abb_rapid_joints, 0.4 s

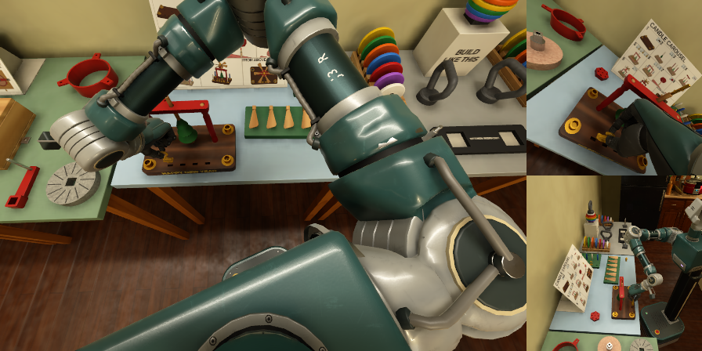R joints 102 1 -112 103 68 -90 129, 470 107 920, -3 -2 -100, 91 -42 -2, 0, tips 15 38 125, 16 56 126, 6 44 71, -10 40 64, -22 39 58. Torso joints 682. Base. Camera 110 -24 1380, 38 -17 -91, -40 -92 0
MoveAbsJ [101.6,1.2,-111.9,103.4,68.3,-89.7,129.2], vmax, fine, tool0;
g_MoveTo 0.0;
Set_thumb [15.1,38.1,124.7];
Set_index [16.1,56.4,125.6];
Set_middle [6.2,43.8,71.4];
Set_ring [-9.9,40.4,64.2];
Set_little [-21.7,39.4,57.9];
Set_torso [681.9];
Set_base [0.0,0.0,0.0];

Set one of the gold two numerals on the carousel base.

MoveAbsJ [100.4,0.2,-112.5,101.8,66.6,-88.1,127.9], vmax, fine, tool0;
Set_thumb [15.2,39.8,124.0];
Set_index [16.7,54.0,125.5];
Set_middle [6.2,43.7,71.2];
Set_ring [-9.9,40.5,64.1];
Set_little [-21.5,39.4,57.8];
